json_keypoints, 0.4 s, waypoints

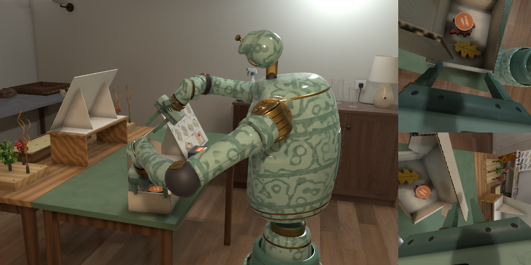R 530 -37 281, 70 0 -71, 71 1 70, 27. L 485 131 85, 1 -46 -89, -100 0 -1, 99. Base. Camera 75 1368 646, 18 -95 -25, -98 -19 2
{"right": {"points": [445.8, -37.2, 366.8, 513.1, -37.6, 264.7, 546.8, -36.9, 297.8]}, "left": {"points": [483.3, 187.0, 191.2, 425.1, 131.1, 84.2, 544.5, 131.4, 85.7]}, "base": [0.0, 0.0, 0.000]}

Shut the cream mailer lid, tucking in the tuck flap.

{"right": {"points": [505.8, -17.4, 417.7, 481.8, -19.1, 285.8, 596.5, -16.8, 319.1]}, "left": {"points": [483.7, 186.3, 182.8, 424.5, 131.4, 75.8, 544.0, 131.1, 76.5]}, "base": [-0.4, 0.4, 0.000]}
